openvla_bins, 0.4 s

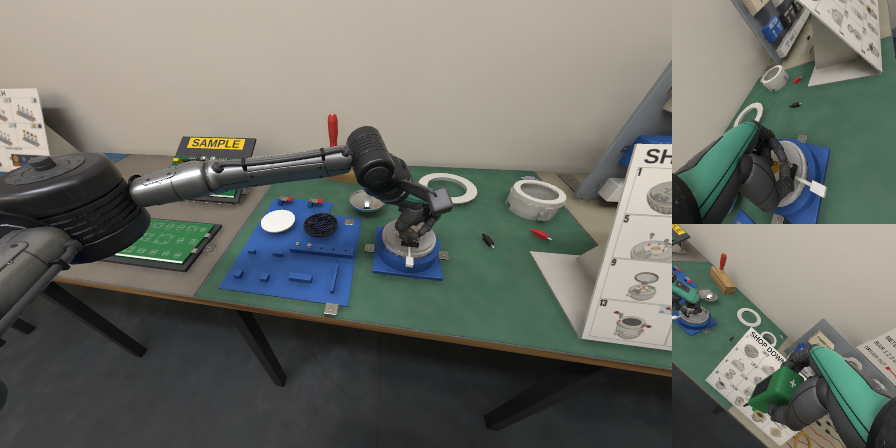R 521 -92 72, 2 75 66, 0 -66 75, 37, tips 15 18 124, 23 70 125, 6 70 126, -10 43 56, -22 42 51. L 157 25 467, 9 76 64, -83 42 -37, 0, tips 17 -36 107, 19 -54 108, 6 -44 67, -10 -41 59, -22 -40 53. Base. Head 11 27. Camera 1197, -5 -75 -66

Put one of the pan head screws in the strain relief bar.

128 128 128 128 128 128 60 128 128 128 128 128 128 128 128 128 128 128 128 128 128 128 128 134 133 131 130 125 2 128 128 128 128 128 128 128 128 128 128 128 128 128 128 128 128 128 128 128 128
